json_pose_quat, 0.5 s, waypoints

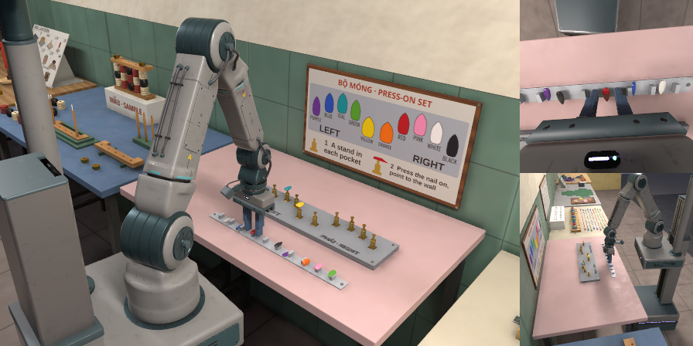R 409 148 848, 0 0 -100, -14 99 0, 30. Base. Camera -279 -731 1581, 56 69 -45, 78 -63 1
{"arm": {"position": [0.409, 0.148, 0.848], "rotation": [0.001, 0.071, -0.997, 0.001], "gripper": 0.030}, "base": [0.000, 0.000, 0.000]}

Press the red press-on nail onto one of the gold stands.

{"arm": {"rotation": [0.001, 0.064, -0.998, -0.001], "gripper": 0.000}}
